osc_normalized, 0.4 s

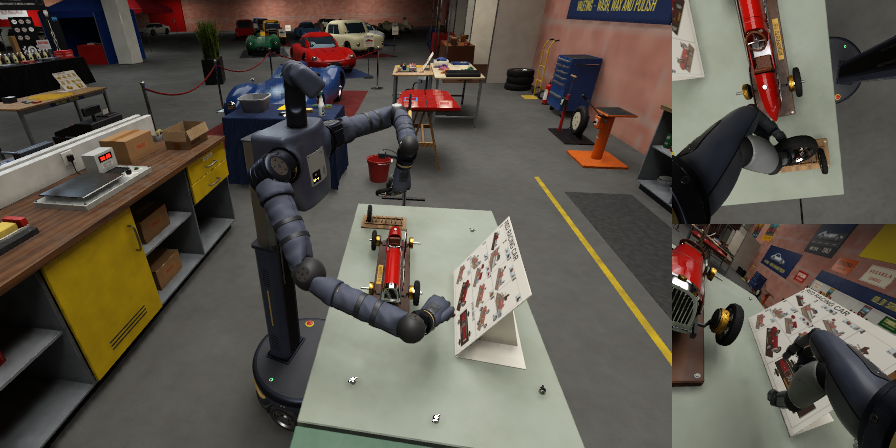R 618 -230 89, 15 50 -85, 27 81 53, 35, tips 15 13 124, 14 81 126, 6 43 74, -10 40 66, -22 39 59. L 313 245 252, -55 51 -66, -38 55 75, 0, tips 15 -37 124, 16 -56 125, 7 -45 63, -10 -42 56, -22 -42 51. Base. Camera 700 -1112 892, -37 79 -49, 91 41 -3

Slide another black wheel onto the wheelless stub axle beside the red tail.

[0.000, 0.000, 0.000, 0.000, 0.000, 0.000, 0.28, 0.000, 0.000, 0.000, 0.000, 0.000, 0.000, 0.000, 0.000, 0.000, 0.000, 0.000, 0.000, 0.000, 0.000, 0.000, 0.348, -0.032, -0.106, 0.089, -0.403, 0.527, 1.00, 0.000, 0.000, 0.000, 0.000, 0.000, 0.000, 0.000, 0.000, 0.000, 0.000, 0.000, 0.000, 0.000, 0.000, 0.000, 0.000, 0.000, 0.000]
